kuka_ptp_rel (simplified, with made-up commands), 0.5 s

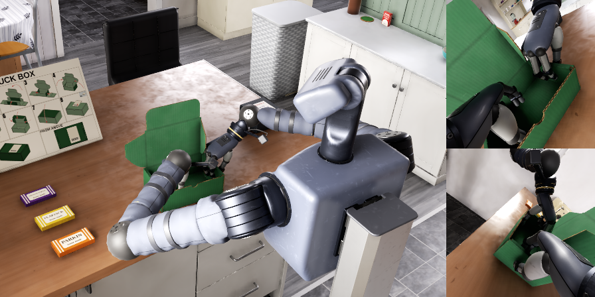R joints 63 27 -73 72 105 -60 -63, 566 -36 988, 2 15 -99, -5 99 15, 7, tips 16 38 123, 23 60 124, 6 61 123, -10 43 55, -22 42 51. L joints 48 37 -61 103 34 -59 36, 575 92 991, 12 -6 -99, -89 43 -14, 57, tips 12 -3 124, 24 -76 125, 6 -76 126, -10 -40 66, -21 -39 59. Torso joints 819. Base. Camera -671 803 2129, 67 -47 -57, -54 -84 6

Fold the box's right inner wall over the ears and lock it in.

R: PTP_REL {A1 -0.03, A2 0.08, A3 0.03, A4 0.06, A5 0.02, A6 -0.01, A7 -0.04}
R: GRIP(0.0)
L: PTP_REL {A1 5.35, A2 1.54, A3 3.32, A4 4.28, A5 6.52, A6 -7.21, A7 -1.16}
L: GRIP(45.5)
L: SET_thumb({thumb_x 3.2, thumb_y -13.4, thumb_z 1.3})
